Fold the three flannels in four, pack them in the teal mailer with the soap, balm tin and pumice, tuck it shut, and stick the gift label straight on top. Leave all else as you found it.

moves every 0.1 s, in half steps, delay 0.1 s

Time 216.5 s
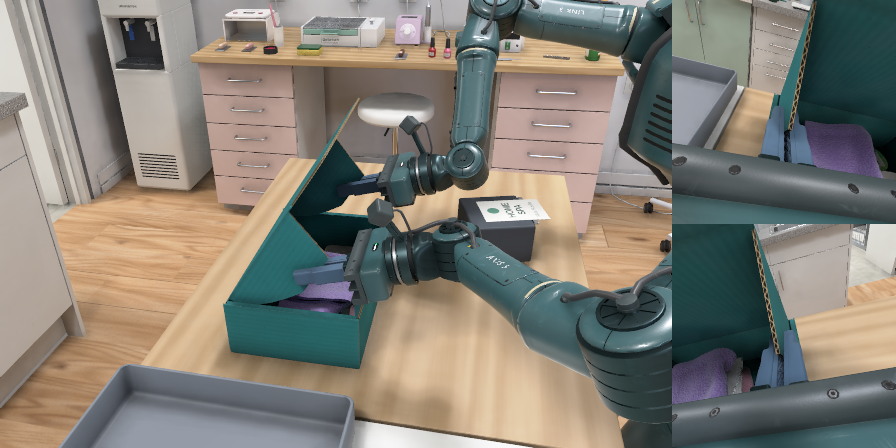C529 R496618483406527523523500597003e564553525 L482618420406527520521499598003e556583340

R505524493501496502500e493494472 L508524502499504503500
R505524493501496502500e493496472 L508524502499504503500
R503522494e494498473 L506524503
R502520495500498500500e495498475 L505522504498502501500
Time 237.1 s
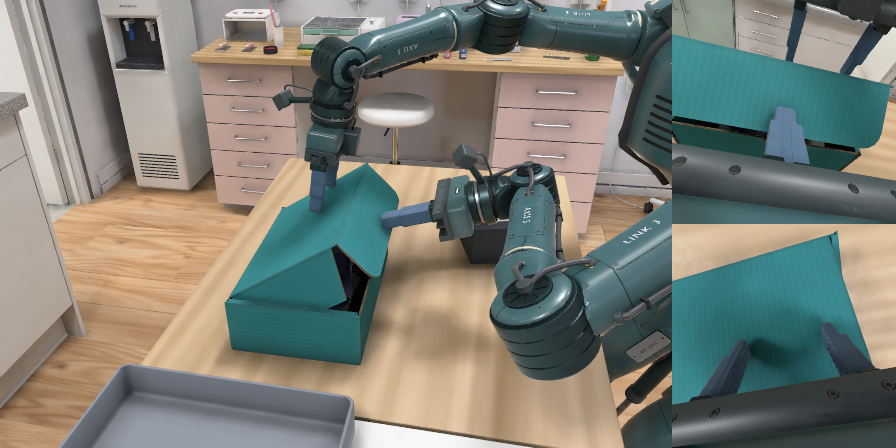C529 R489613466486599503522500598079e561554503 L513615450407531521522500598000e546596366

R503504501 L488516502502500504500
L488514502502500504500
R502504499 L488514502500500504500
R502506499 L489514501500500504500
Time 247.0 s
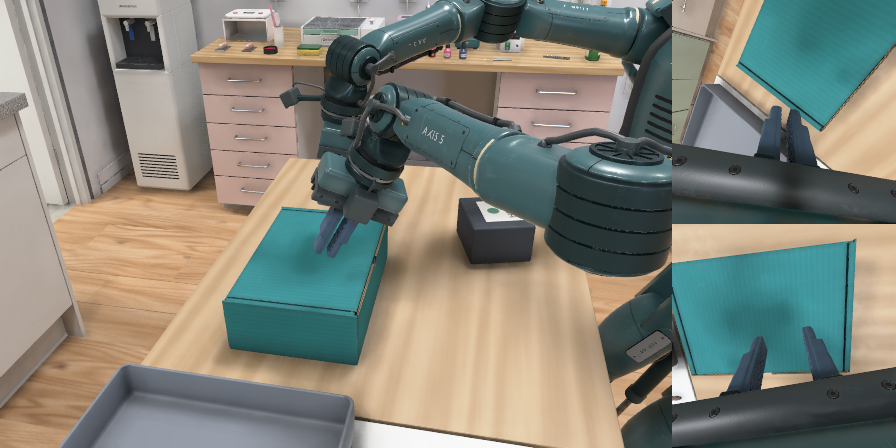C529 R490611465478597495505506600036e562551513 L493609424451586511587548509011e548555348

R484478500496486509492 L532498533499506535500e496502505
R483480498496486509500 L532498533499506535500e492498514
R482482496495486507492 L531496535500506532504e487506521
R484484495497486506500 L528496535499506530500e483512523
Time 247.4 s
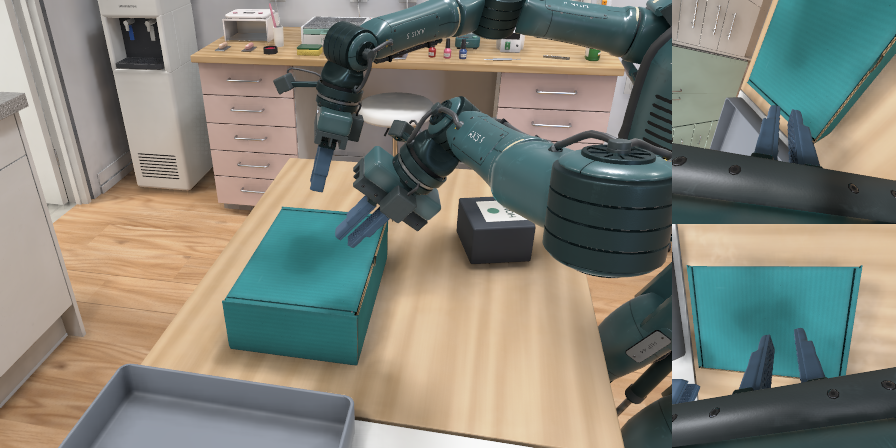C529 R487607464473596490494509599024e562550514 L499609430433573512574567506011e547556349

R484484495497486506493 L525496532499506528500
R485486494497486506500 L524498530498506526500
R485490494497488506492 L522498531498504526504
R485494494497488506500 L523500533500504525500
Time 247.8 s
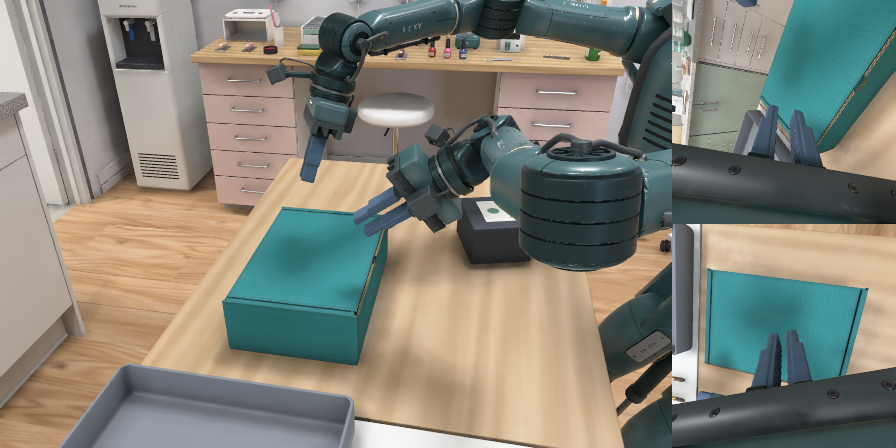C529 R483603463470594484484511598008e562550514 L505608437420558515559581502015e543558355

R488496495496490505500 L522498536500504525500
R494496497 L524498535498506526500
L524498535498506526505
R500500500 L522498536500504525500e481516556
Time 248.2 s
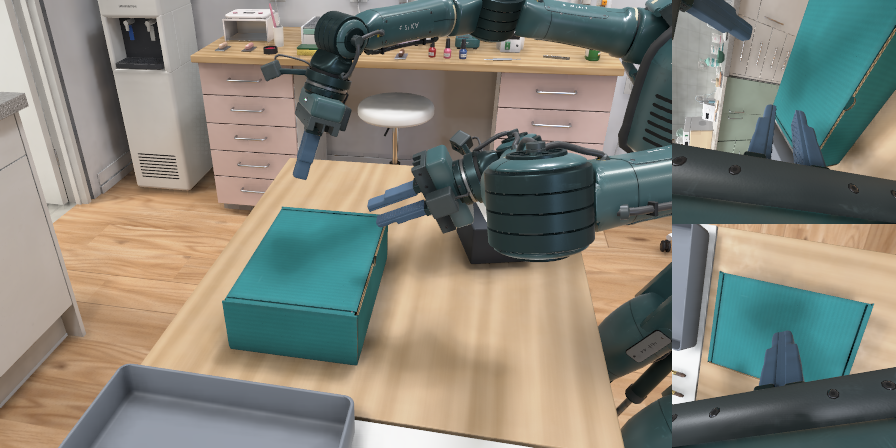C529 R481602462468593480477513596000e562551513 L510608445410539519540592500023e538564367

L522498536500504525500e484512562
L522498536499504523500
L520498532500504521504
L519498531499504519500
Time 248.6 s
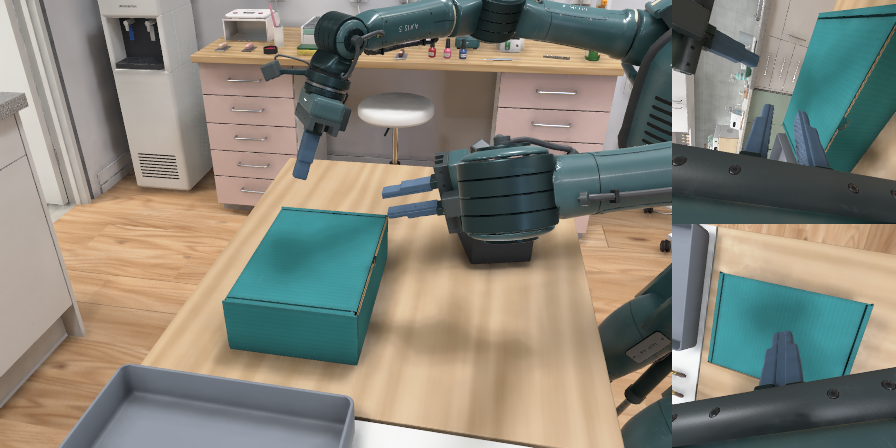C529 R481602462468593480477513596000e562552513 L514607452405525521525597499024e536566377

L518500529499502519500
L515500526500502516500
L512500521500502512500
L506500511499502507500
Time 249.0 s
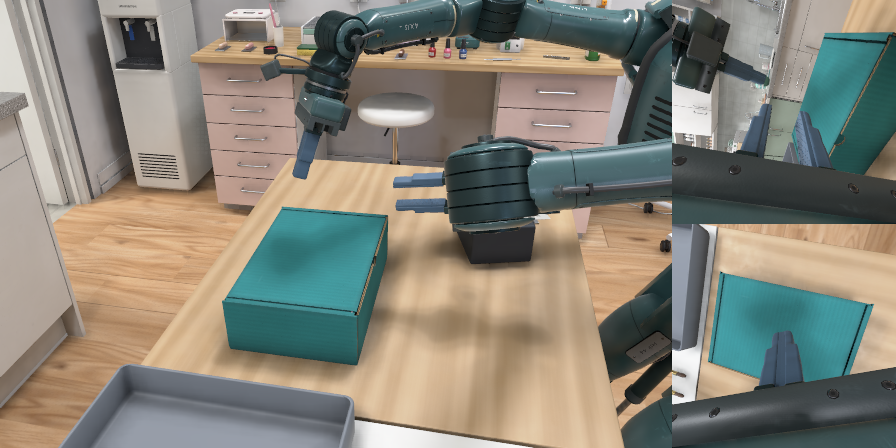C529 R481602462468593480477513596000e562552513 L518607458403512523511599498028e535570387

L502500504499502503503
L500500500500500500500
hold
hold
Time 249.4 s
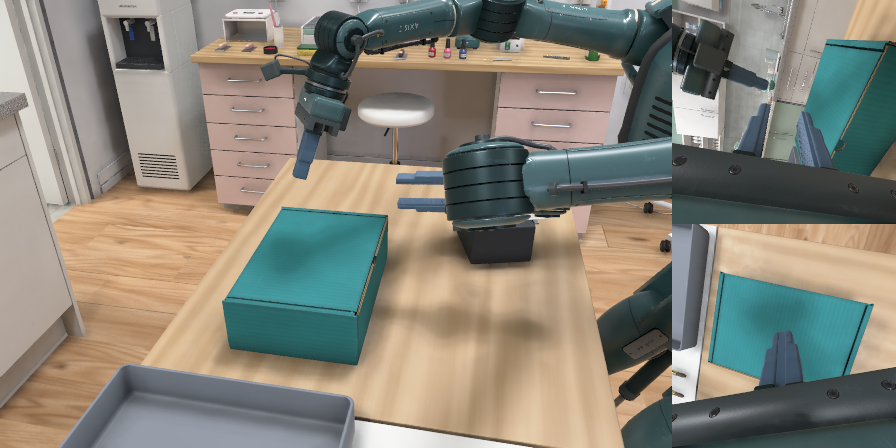C529 R481602462468593480477513596000e562552513 L519607459403509524508600498031e535570389

hold
B498499500
B492494500
L500500500 B483488500
B474481500
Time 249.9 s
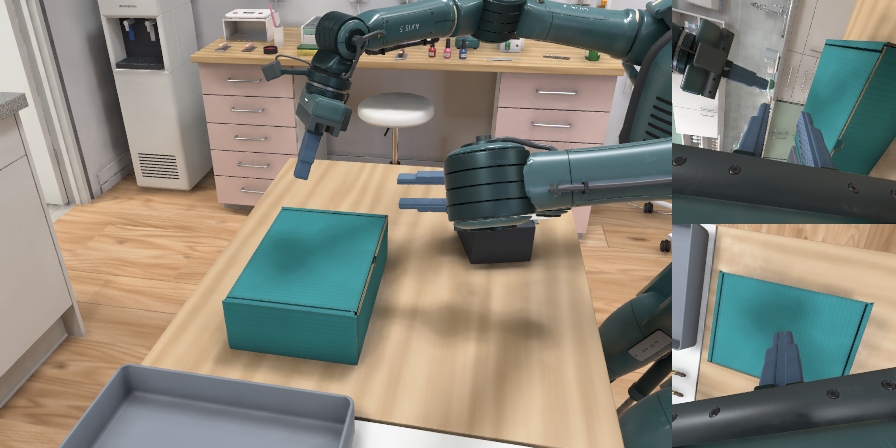C529 R482602463469593480477513596000e563552514 L520607460403509524509600498031e536570390

B466476500
B460471500
B455468500
B452466500
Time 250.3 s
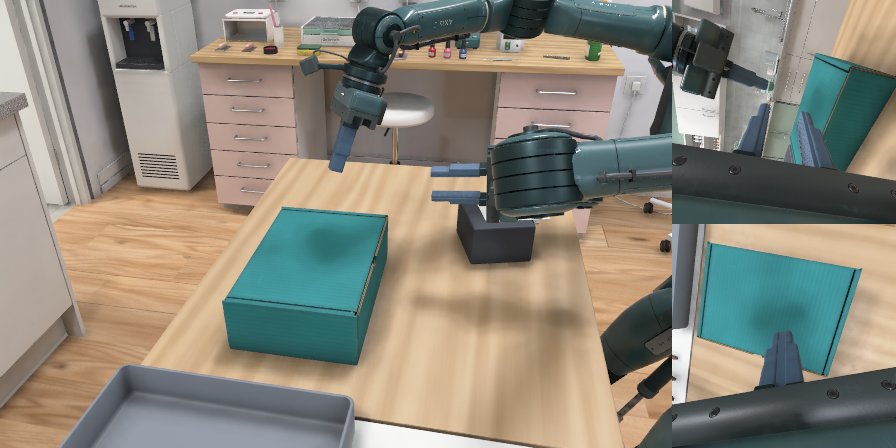C529 R497602469469593480477513596000e579552520 L535607466403509524509600498031e551570396

B451465500
B451465500
B453466500
B457469500
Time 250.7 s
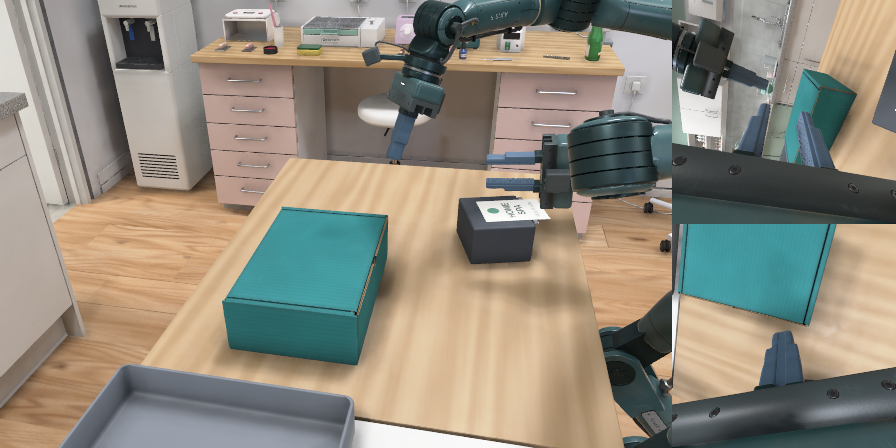C529 R521602479468593480477513596000e602552530 L559607476403509524508600498031e575570406

B462473500
B468477499
B476482499
B485489500
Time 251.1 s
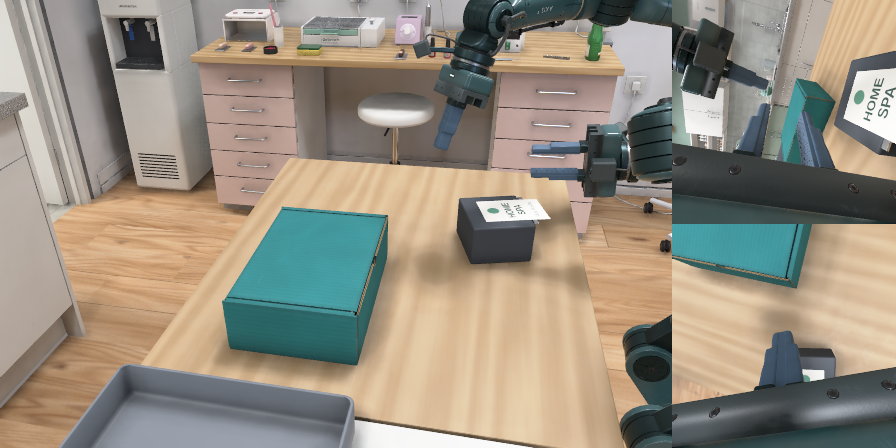C529 R541602488468593480477513596000e622552539 L579607484403509524508600498031e594570414

B493496501
hold
hold
hold
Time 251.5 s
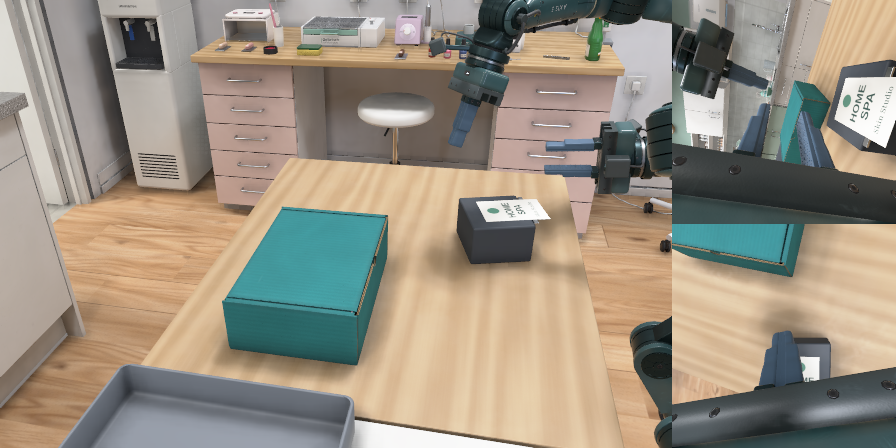C529 R545602489468593480477513596000e626552540 L583607486403509523508600498031e599570416

hold
hold
L508510502
L518520504
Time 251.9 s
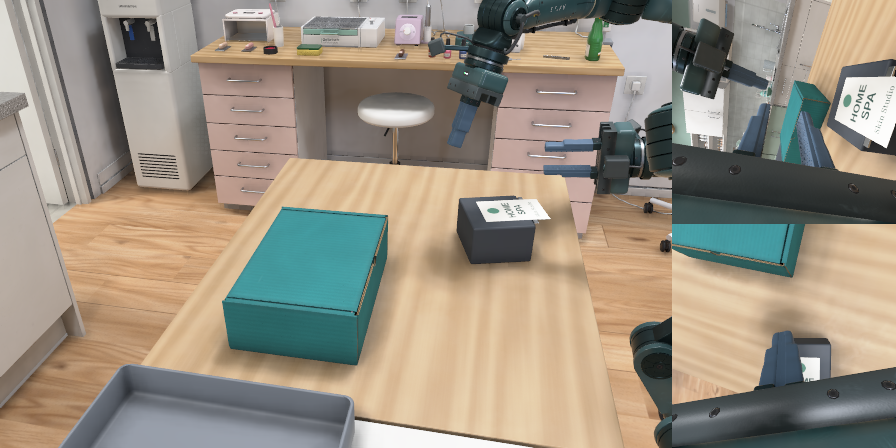C529 R545602489468593480477513596000e626552540 L583607486403509524508600498031e599570416

L523528505
L522532506
L522536506e505540513
L522536506e508552502
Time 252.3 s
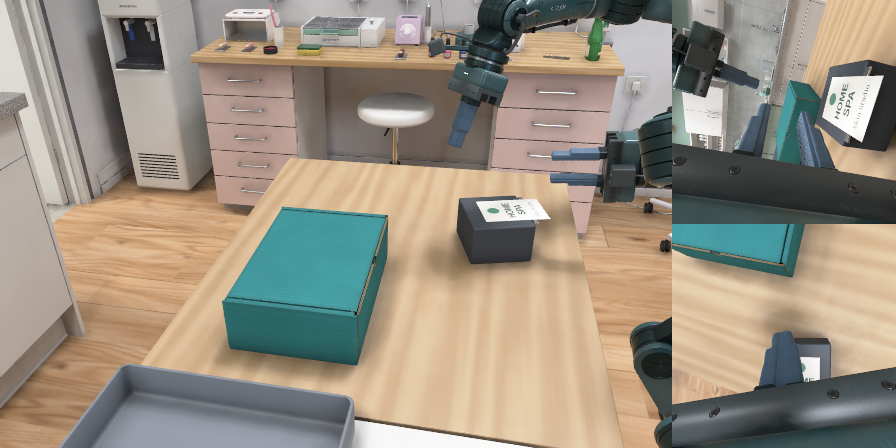C529 R545602489468593480477513596000e626552540 L588613487403509524508600498031e600578420

L517538506e511558496
L516538507e515558498
L516540507e517556498
L513540507e518552495
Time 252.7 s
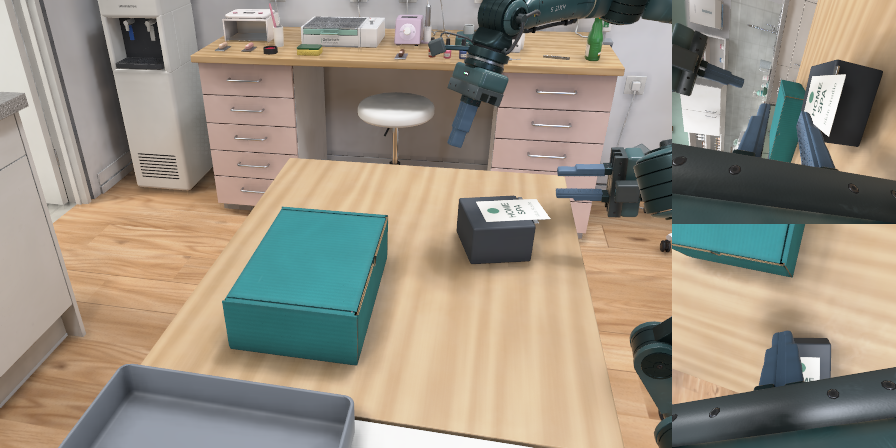C529 R545602489468593480477513596000e626552540 L591620489403509523508600498031e602587420

L510538506e518548492
L507534505e518544490
L502528504e515534490
L499524503500500500497e513526491
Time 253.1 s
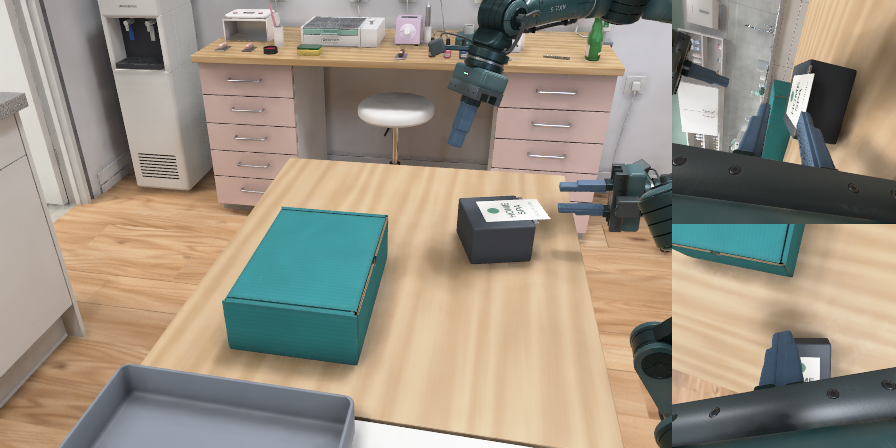C529 R545602489468593480477513596000e626552540 L594628490403509524508600498031e606598419

L495520503e511522491
L493518504e510520490
L491516505e509516491
L490510503e507512492
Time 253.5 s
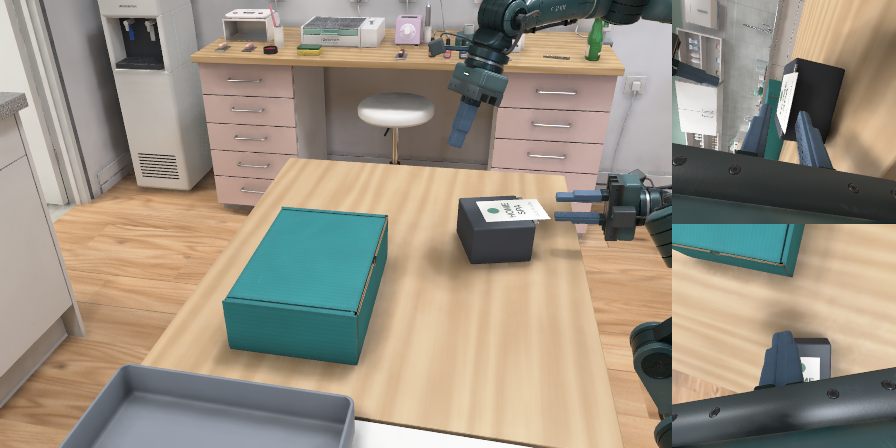C529 R545602489468593480477513596000e626552540 L593633491403509523508600498028e609603417

L489506504e506510490
L486504503500500500496e505508488
L484502504e502504492
L481502503
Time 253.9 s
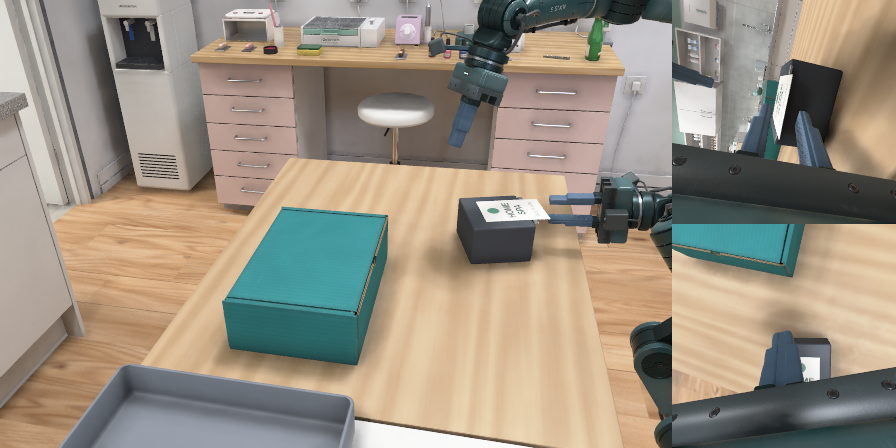C529 R545602489468593480477513596000e626552540 L590635492403509524508600498024e610606415

L480502504
L481502503500500500496
L484500504
L486500503
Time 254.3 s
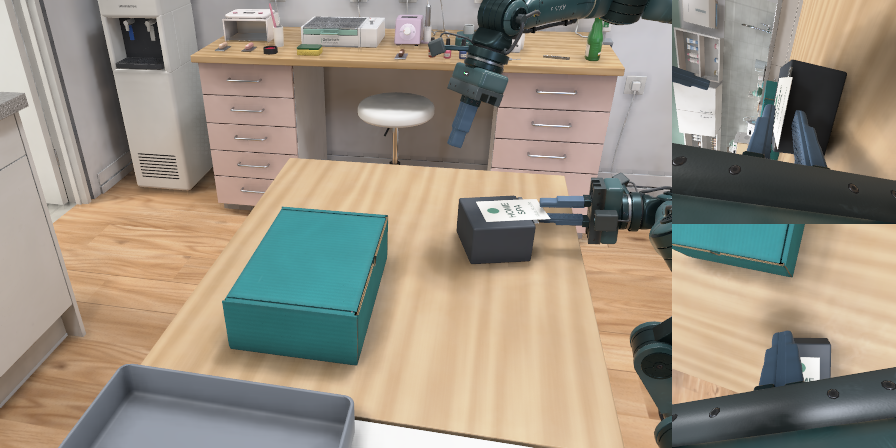C529 R545602489468593480477513596000e626552540 L586635493403509523508600498020e610605415

L490500503
hold
hold
hold
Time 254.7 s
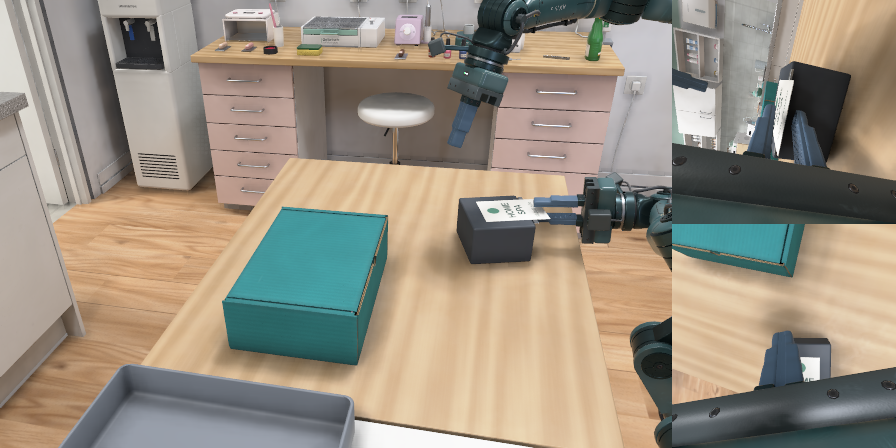C529 R545602489468593480477513596000e626552540 L584635493403509523508600498020e610605415

L502498499500500500496
L502498499500500500480
L500498500
hold
hold
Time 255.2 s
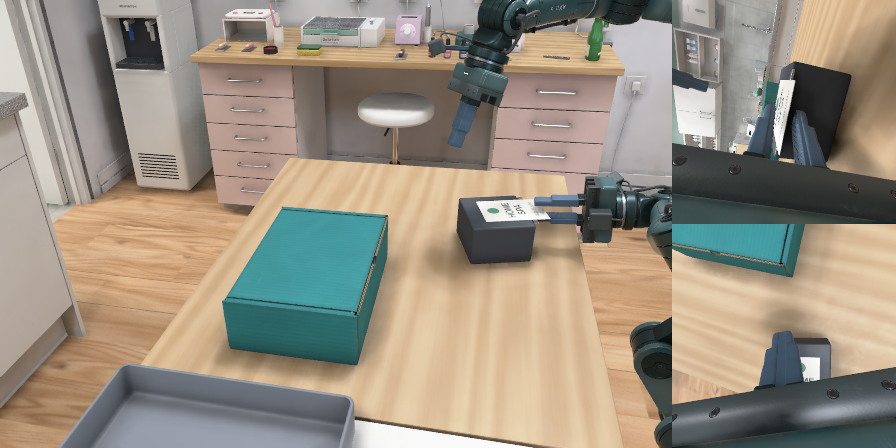C529 R545602489468593480477513596000e626552540 L584635493403509523508600498020e610605415

hold
hold
hold
hold
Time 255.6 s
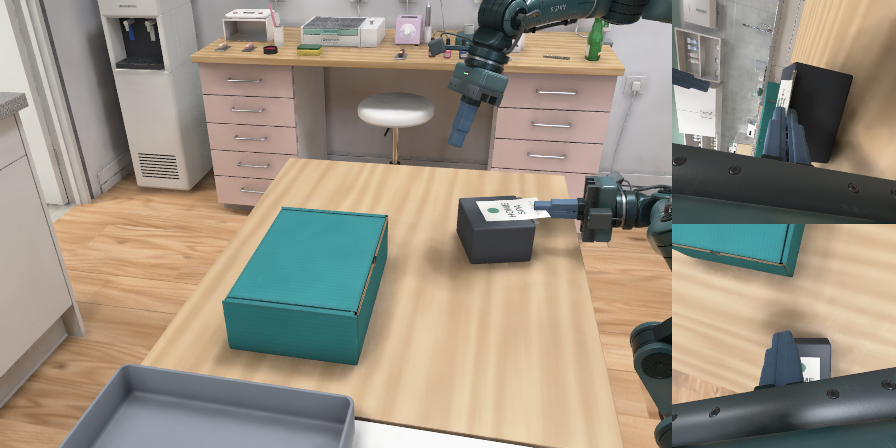C529 R545602489468593480477513596000e626552540 L584634493403508523508600499000e610605415

hold
L500502500
L500500500
L500498500
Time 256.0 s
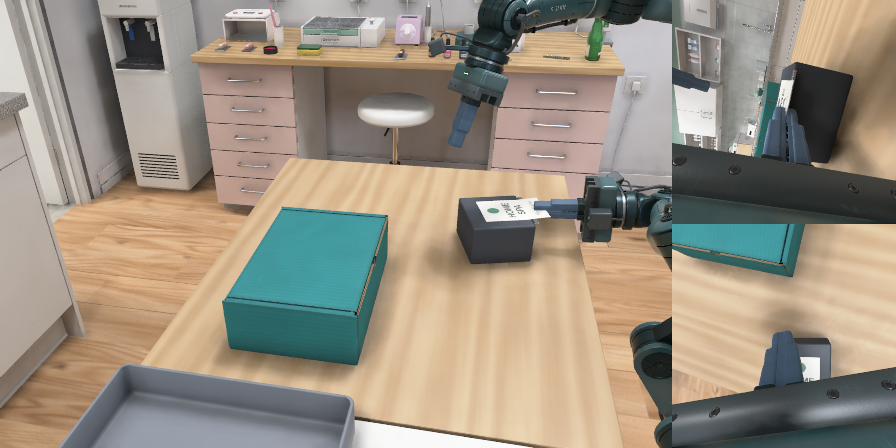C529 R545602489468593480477513596000e626552540 L584634493403508523508600499000e610605415

L498494501
L498492501
L498492501
L499492498
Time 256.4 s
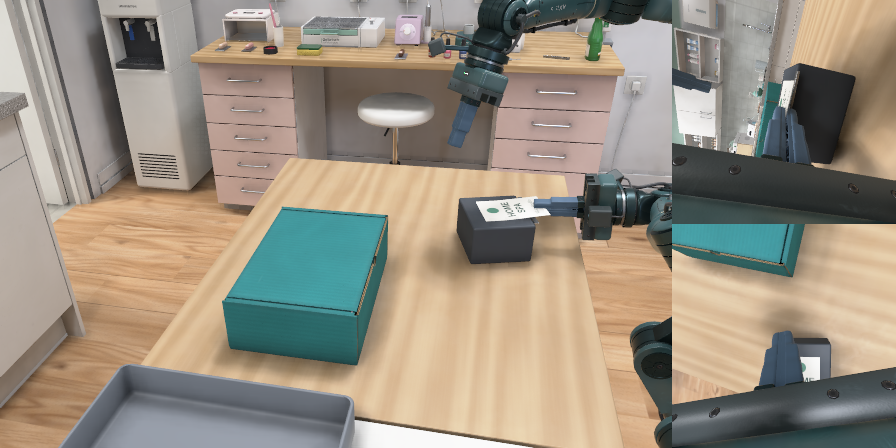C529 R545602489468593480477513596000e626552540 L584633493403509524508600498000e609604414

L499492498
hold
hold
hold
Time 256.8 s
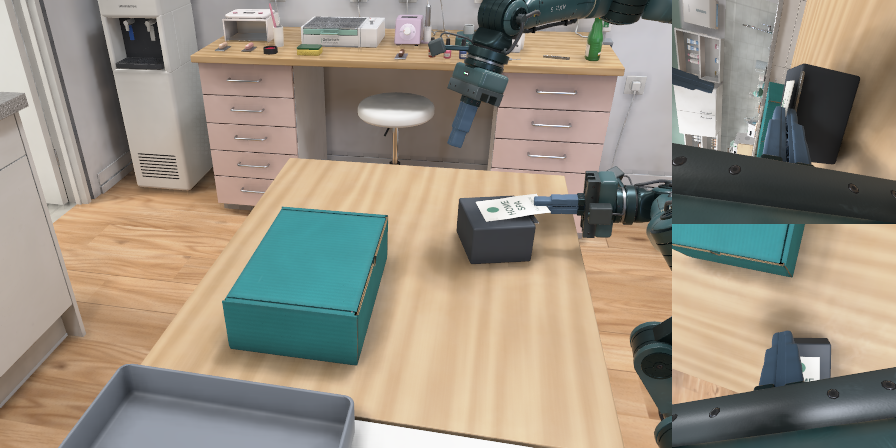C529 R545602489468593480477513596000e626552540 L584632493403509524508600498000e609604414

L500498500
L498494501
L497490499
L497490499
L497488499
